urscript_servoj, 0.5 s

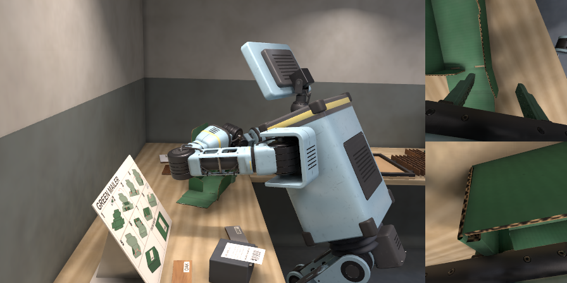R joints 96 40 -78 103 48 -70 49, 601 -159 23, 50 13 -85, -28 96 -2, 9. L joints 108 29 -79 125 -106 93 0, 413 53 107, 19 -13 -97, -98 5 -20, 75. Torso joints 378. Base. Camera -368 1242 631, 56 -79 -25, -81 -59 3
servoj([1.6712, 0.6942, -1.3620, 1.7969, 0.8431, -1.2138, 0.8496]) # right
rq_move(234) # right
servoj([1.8909, 0.4981, -1.3779, 2.1815, -1.8553, 1.6284, 0.0060]) # left
rq_move(82) # left
set_torso([0.378])
set_base([0.000, 0.000, 0.0000])

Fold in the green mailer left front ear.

servoj([1.6631, 0.6878, -1.3737, 1.7928, 0.8102, -1.2118, 0.8610]) # right
rq_move(255) # right
servoj([1.7731, 0.5357, -1.3433, 2.3227, -1.8017, 1.6302, 0.4491]) # left
